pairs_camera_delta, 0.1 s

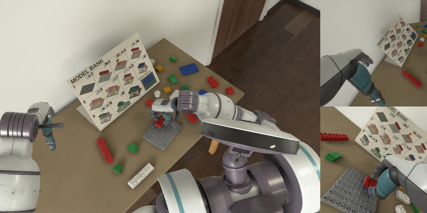R 5 62 1386, 0 55 84, -82 -47 31, 26, tips 21 36 152, 30 81 154, 6 82 153. L -394 80 1035, 0 55 84, 27 80 -53, 119, tips 22 14 152, 30 -130 154, 6 -130 154. Base. Camera 1240, 0 -55 -84

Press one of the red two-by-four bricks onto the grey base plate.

R: position x=-2 y=+2 z=+3 rotation rx=+0.0 ry=+0.1 rz=+0.2 grip=-14 thumb thumb_x=+2 thumb_y=+25 thumb_z=-8 index index_x=+0 index_y=-17 index_z=-5 middle middle_x=+0 middle_y=-9 middle_z=-3 | L: position x=+0 y=+0 z=+0
